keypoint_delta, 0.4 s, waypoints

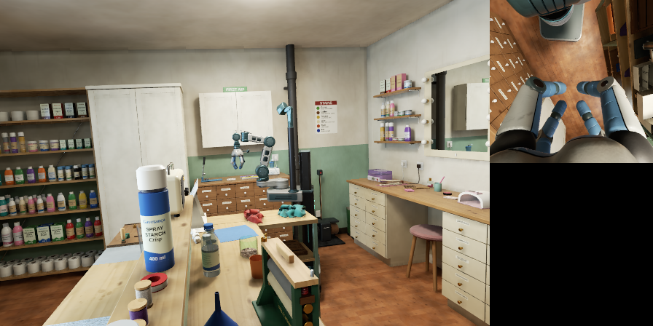R -75 277 2418, 0 100 0, -82 0 -58, 34, tips 0 -26 157, 27 0 158, 0 27 157, -26 0 158. Base. Camera 564, -1 10 99, 100 6 0

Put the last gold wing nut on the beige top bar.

R501500500503500502496499497t500500500i500500500m500499500r500500500 B570504564
